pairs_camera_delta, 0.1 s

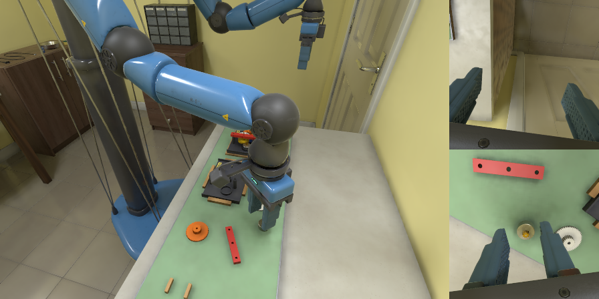R 76 133 483, 2 80 60, -47 -52 71, 38. L 276 -308 819, 2 80 60, 36 -57 74, 94. Base. Camera 1312, -2 -80 -60

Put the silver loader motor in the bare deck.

R: position x=+1 y=+2 z=+3 rotation rx=-0.1 ry=-5.4 rz=-4.0 | L: position x=+0 y=+0 z=+0 | base forward=+0 left=+0 turn_left=+0.0
